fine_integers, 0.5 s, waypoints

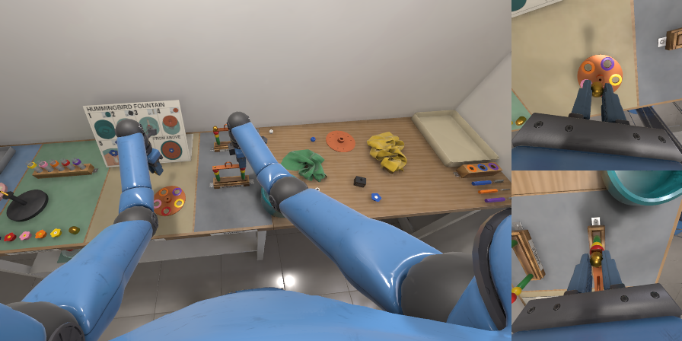R 641 -6 161, 0 0 -100, -99 -12 0, 21. L 630 340 173, 0 0 -100, -43 -90 0, 21. Base. Camera 101 -7 891, 56 -6 -83, -11 -99 0
64136,-597,16095,-23505,20832,50,2076,63018,33997,17344,-30654,6871,-60,2077,0,0,0

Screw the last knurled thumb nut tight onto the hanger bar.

64146,-585,16045,-10139,29715,-1,50,63044,33978,17349,-30654,6871,-59,29,-11,10,1
